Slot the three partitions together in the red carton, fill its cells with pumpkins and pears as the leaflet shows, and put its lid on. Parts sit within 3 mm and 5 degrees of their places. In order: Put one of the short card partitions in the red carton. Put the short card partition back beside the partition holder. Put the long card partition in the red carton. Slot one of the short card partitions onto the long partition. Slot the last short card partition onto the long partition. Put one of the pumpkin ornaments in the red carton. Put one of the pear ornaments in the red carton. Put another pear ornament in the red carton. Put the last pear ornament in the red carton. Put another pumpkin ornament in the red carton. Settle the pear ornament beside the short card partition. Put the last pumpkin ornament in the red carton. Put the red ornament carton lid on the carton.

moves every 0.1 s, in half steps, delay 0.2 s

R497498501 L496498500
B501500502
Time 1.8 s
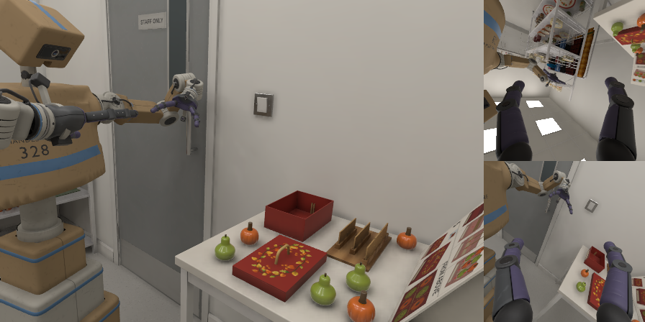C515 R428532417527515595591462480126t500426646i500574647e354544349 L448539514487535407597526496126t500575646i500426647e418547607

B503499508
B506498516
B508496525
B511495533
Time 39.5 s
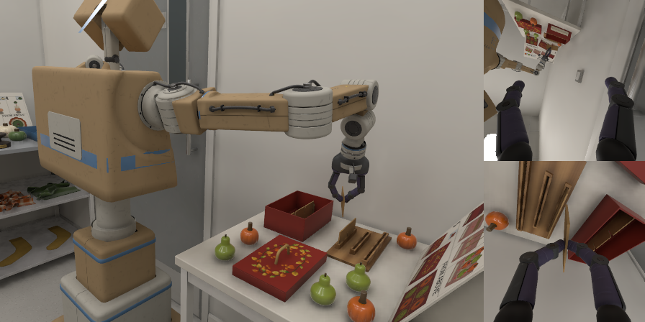C515 R575583462507594533402500519000t500494646i500508646e532518403 L412526580584535458534526590126t500575646i500426647e311529579

R428500554500428504500e515476550
R432500551500434504500e515480555
R446500538501448503500e510482547
R463500525501464503500e506486533
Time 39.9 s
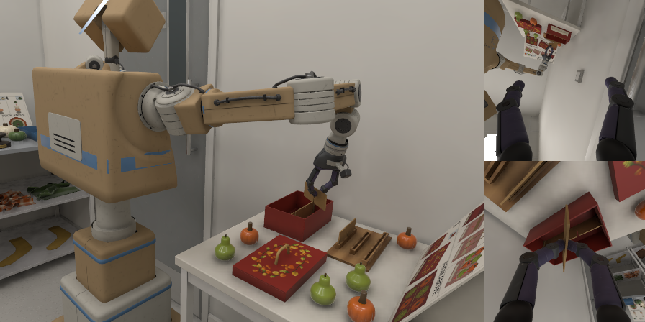C515 R557584475484594530408497460000t500494646i500508646e535512414 L412526580584535458534526590126t500575646i500426647e311529579

R480498511502482501500e503490520
R492498502500494500500
hold
hold
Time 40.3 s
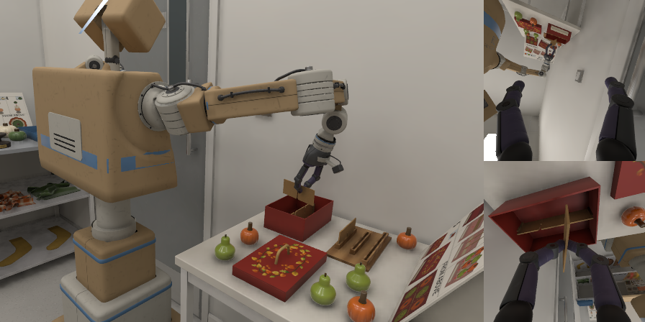C515 R551584480477594525419496441000t500494645i500508646e536510418 L412526581584535458534526590126t500575646i500426647e311529579

R502508501501500507500
R502518501500500509500
R503528499499500506500
R499530497499498502500
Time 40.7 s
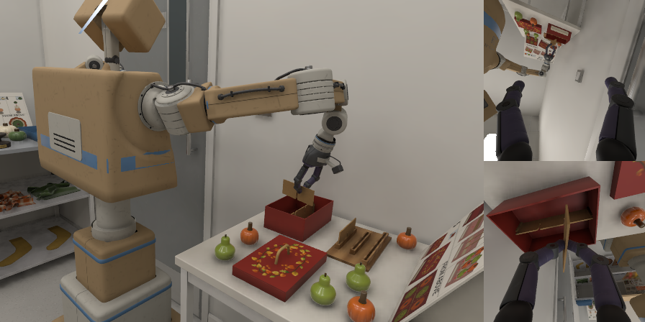C515 R551586480474593525420494441000t500494645i500508646e536511421 L412526580584535458534526590126t500575646i500426647e311529579

R498524499500486500500
R498514499500472500500
R500508500500464500500
R500508500500464500500
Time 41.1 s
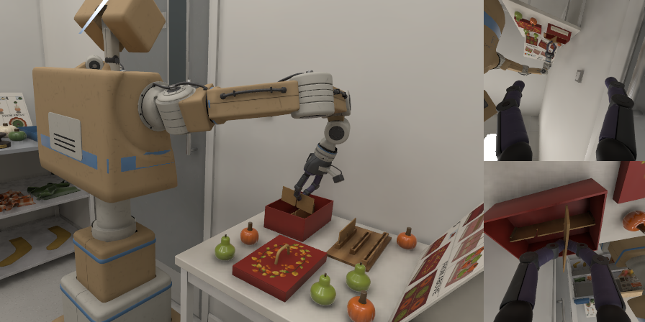C515 R551591480471593522424492435000t500494645i500508646e537512425 L412526580584535458534526590126t500575646i500426647e311529579

R498510499501478498500
R497514498501492498500
R498518496
R499520497
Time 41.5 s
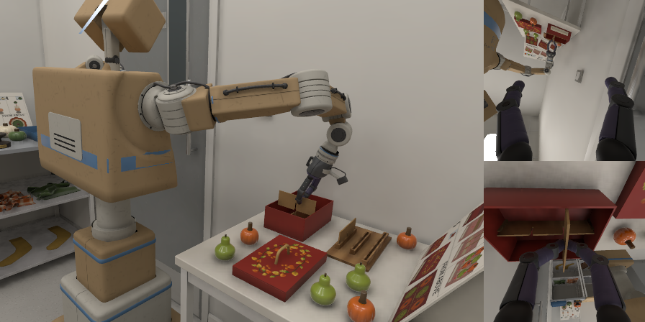C515 R551594480467593516439492422000t500494645i500508646e538512430 L412526581584535458534526590126t500575646i500426647e311529579

R498514499
hold
hold
R499496497
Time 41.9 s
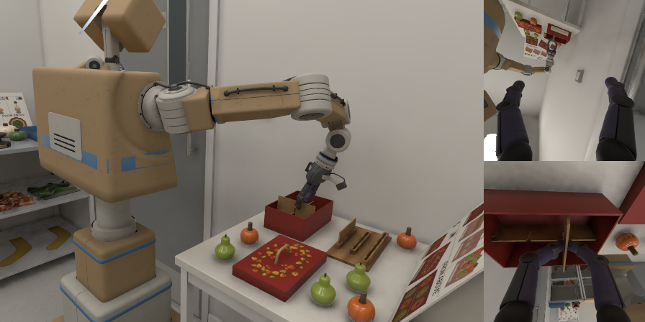C515 R551598480467593516439492421000t500494645i500508646e538514431 L412526581584535458534526590126t500575646i500426647e311529579

hold
R499500497
R498512499
R497524498499500502500
R498530496
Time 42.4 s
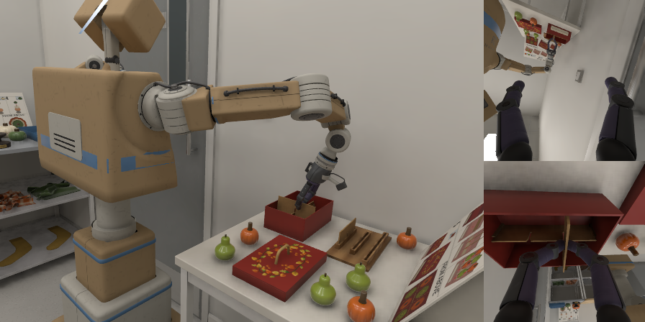C515 R551598480467593516439492421000t500494645i500508646e538514431 L412526581584535458534526590126t500575646i500426647e311529579

R499532497
R499526497
R498516499t500509496i500485493
R498506499t500503499i500495498
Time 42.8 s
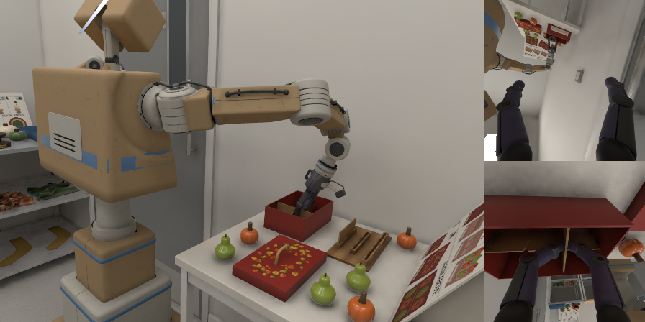C515 R551605480466593515439491421000t500494646i500508646e538518433 L412526581584535458534526590126t500575646i500426647e311529579

Rt500499500i500501500
Rt500497500i500503500
Rt500495500i500505500
Rt500491500i500506500
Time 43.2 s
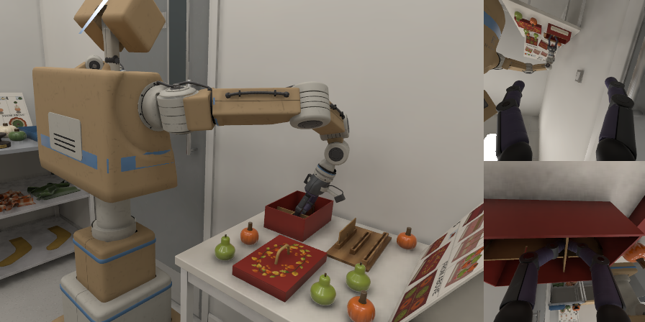C515 R551607480466593516439491421000t500494646i500510646e538518433 L412526581584535458534526590126t500575646i500426647e311529579

Rt500494500i500504500
Ri500501500
hold
hold
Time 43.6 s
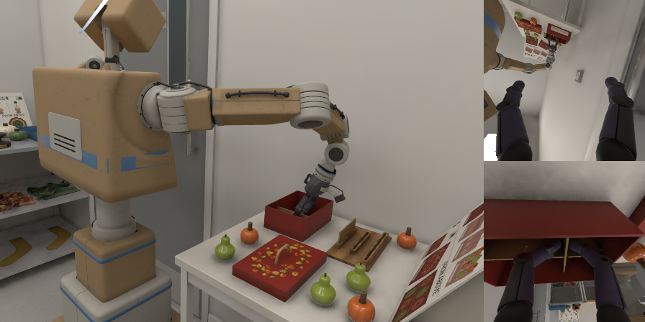C515 R551607480467593516439491421013t500485646i500515646e538518433 L412526581584535458534526590126t500575646i500426647e311529579

R499478497
R499456497
R497436498
R499422497500504500500
R511424488501522498500
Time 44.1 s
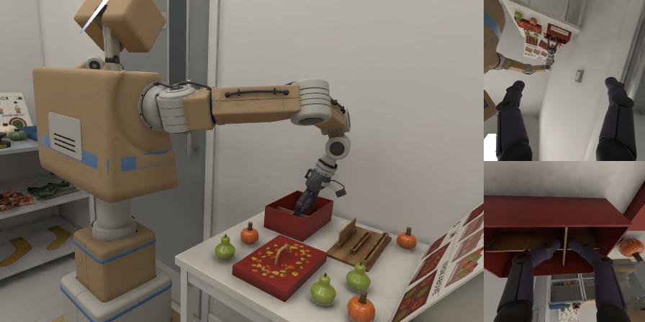C515 R551601480467593516439492421013t500485646i500515646e538516432 L412526581584535458534526590126t500575646i500426647e311529579

R523442476501542498500t500496500i500503500
R533472466501558498500
R540494463501566498500
R542504462499570497500
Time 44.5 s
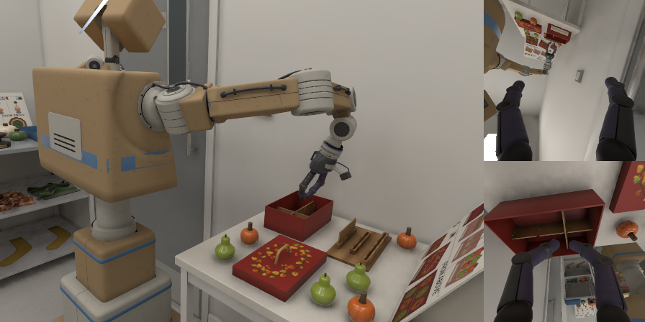C515 R556587476474593525420493440018t500482646i500516646e536512421 L412526581584535458534526590126t500575646i500426647e311529579

R541506464500570496500
R541506464500572496500
R539506464500570496500
R540506465498570495500
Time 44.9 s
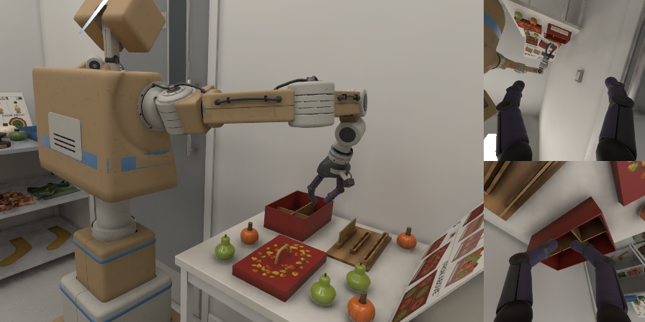C515 R566589469492594534401496488020t500481646i500518646e533517407 L412526580584535458534526590126t500575646i500426647e311529579

R541506464498572495500
R538506466499568497500
R536504470499562497500
R529502477498550496500
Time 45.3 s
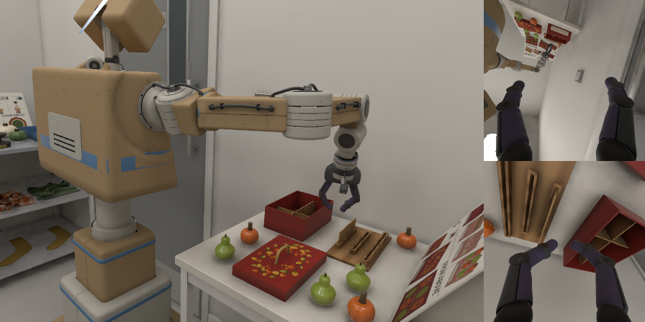C515 R574591462510594533406498533020t500481646i500518646e531520401 L412526580584535458534526590126t500575646i500426647e311529579

R518500485499534497500
R507500492499516497500
R500498496
R498496499500500500500
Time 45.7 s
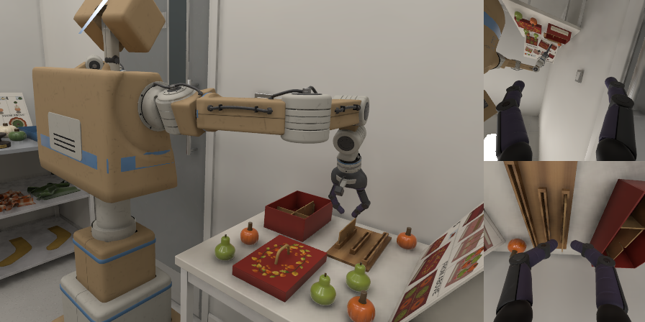C515 R580592458521594527421500562020t500481646i500518646e530521399 L412526580584535458534526590126t500575646i500426647e311529579

R498496499
hold
R498500499
R498516499
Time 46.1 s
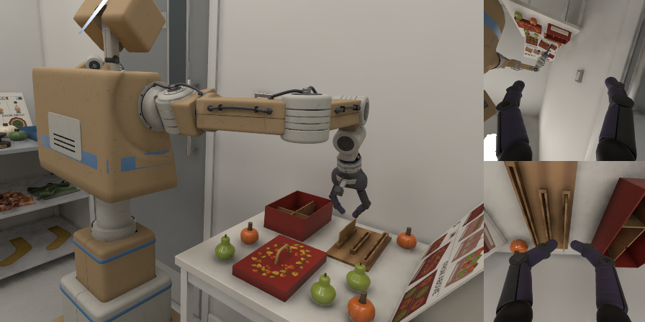C515 R580592458521594527421500562020t500481646i500518646e530521399 L412526580584535458534526590126t500575646i500426647e311529579

R498532499
R497542501
R497544501498500499500t500505500i500496500
R498540499
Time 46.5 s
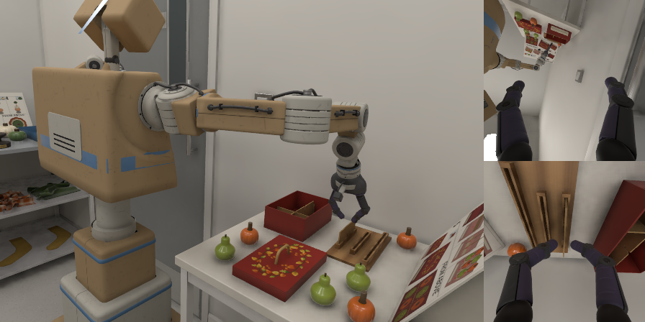C515 R580598458521594527421500562020t500481646i500518646e530522400 L412526580584535458534526590126t500575646i500426647e311529579

R498532499500500500500t500505500i500496500
R498518499t500505500i500495500
Rt500505500
Rt500505500i500495500
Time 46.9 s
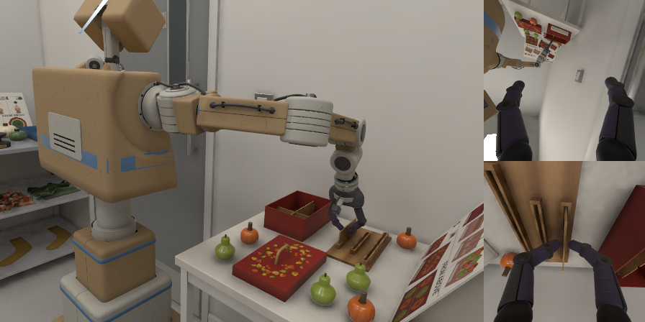C515 R580605458521594526421500562009t500487646i500513646e531524401 L412526580584535458534526590126t500575646i500426647e311529579

Rt500505500i500495500
Rt500505500i500495500
Rt500502499i500497499
R498494499t500506497i500490495
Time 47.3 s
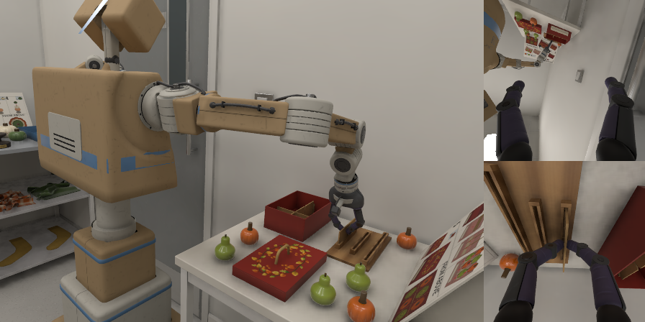C515 R580605458521594526421500562000t500492646i500509647e531524401 L412526580584535458534526590126t500575646i500426647e311529579

R498478499t500510494i500483491
R498456499t500512493i500482490
R497432498t500512494i500482491
R497416501500498500500
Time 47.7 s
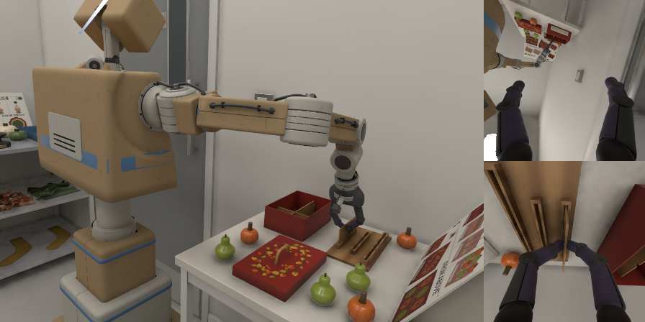C515 R580603458521594526421500562000t500493645i500508646e531523400 L412526580584535458534526590126t500575646i500426647e311529579

R490414513500484500500
R483424530499468502500
R473456547499450502500
R468484560501434503500
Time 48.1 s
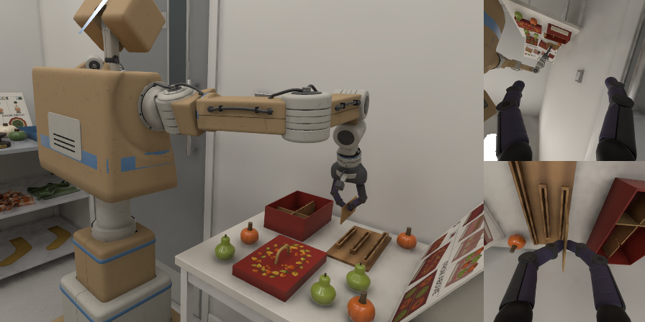C515 R579586460519594529417500556000t500493645i500507646e530520400 L412526580584535458534526590126t500575646i500426647e311529579

R465498565501426503500e520476555
R464500567501426503500
R463498569501426503500
R462500566501428503500e516472585
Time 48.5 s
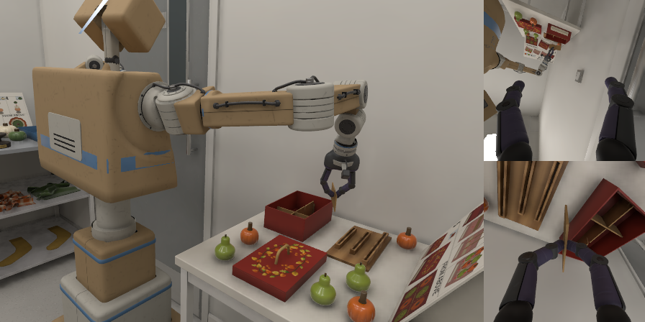C515 R571583475500594534400499504000t500493645i500507646e535515412 L412526580584535458534526590126t500575646i500426647e311529579

R464500563500430500500e510468591
R469498558500434500500e506476598
R474500545501448503500
R481500533502464501500
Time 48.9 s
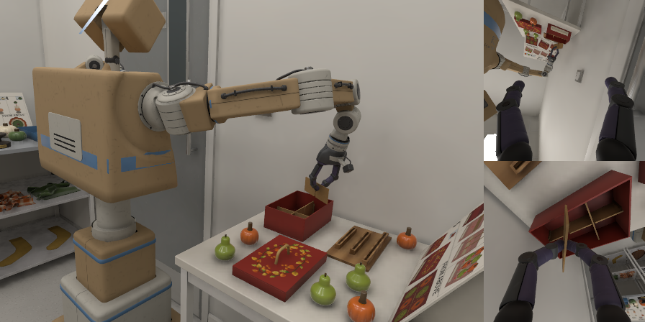C515 R564584487484594530408497460000t500493645i500507646e537510425 L412526581584535459534526590126t500575646i500426647e311529579

R489498515501482498500
hold
R498498496500500500500
hold
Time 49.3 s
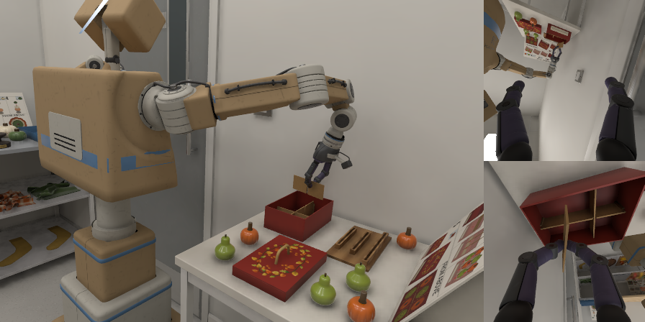C515 R561584493478594526420497441000t500493645i500507646e537508437 L412526581584535458534526590126t500575646i500426647e311529579

hold
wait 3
R498498496
hold
hold
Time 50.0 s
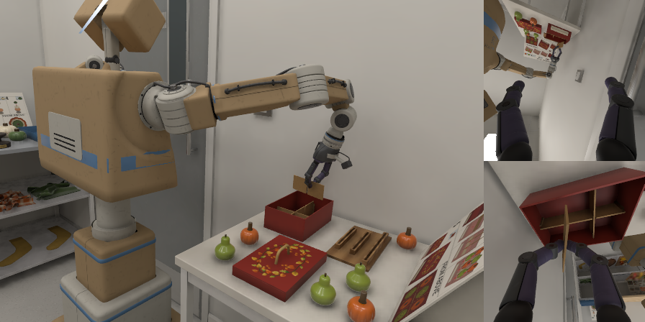C515 R561584493477594526420497441000t500493645i500507646e537508437 L412526581584535458534526590126t500575646i500426647e311529579

hold
R498508499499500506500
R500518500497500510500
R502526501
R498530499499498502500
